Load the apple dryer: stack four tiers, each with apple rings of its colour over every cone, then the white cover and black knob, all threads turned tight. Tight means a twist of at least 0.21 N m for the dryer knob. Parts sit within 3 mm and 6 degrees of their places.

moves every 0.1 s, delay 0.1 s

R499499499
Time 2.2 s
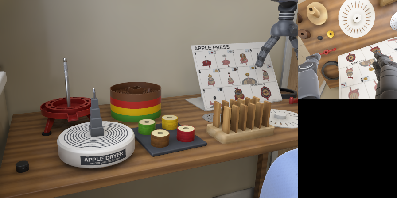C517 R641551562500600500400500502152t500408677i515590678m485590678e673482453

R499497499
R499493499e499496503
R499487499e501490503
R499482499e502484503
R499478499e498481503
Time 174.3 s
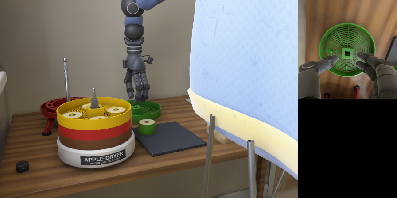C517 R485582535500600500550500414054t500461677i515538678m485538678e575439506

hold
R500498499
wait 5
R499498498
hold
hold
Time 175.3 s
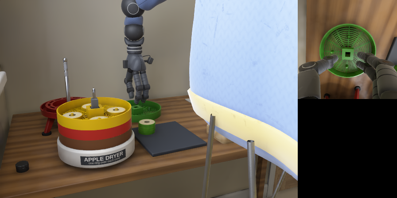C517 R485582535500600500550500414054t500461677i515538678m485538678e575439506

hold
R499506498
R499513498
R499519498e497523501
R500519498e502528503
R500517498e501527502
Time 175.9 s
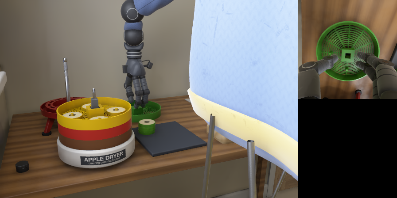C517 R484588535500600500550500414054t500461677i515538678m485538678e574443506

R500513499e498518501
R500507499e496510500
Re497506500
hold
hold
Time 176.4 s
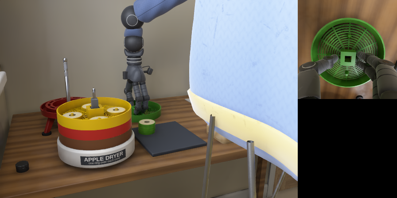C517 R484594535500600500550500414054t500461677i515538678m485538678e574450506

Rt500504500i500496500m500496500
Rt500505500i500495500m500495500
Rt500505500i500495500
Rt500505500i500495500m500495500
Rt500505500i500495500m500495500
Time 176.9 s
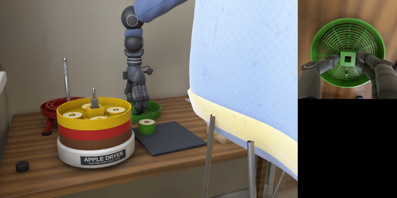C517 R484594535500600500550500414045t500466677i515533678m485534678e574450506

Rt500505500i500495500
Rt500501500i500499500m500500501
Rt500504499i500497499m500497499
Rt500509497i500493498m500493498
Rt500512496i500490497m500490497
R500497499m500492498
R500490498t500512497i500490498m500491498
R500480498
R499467496
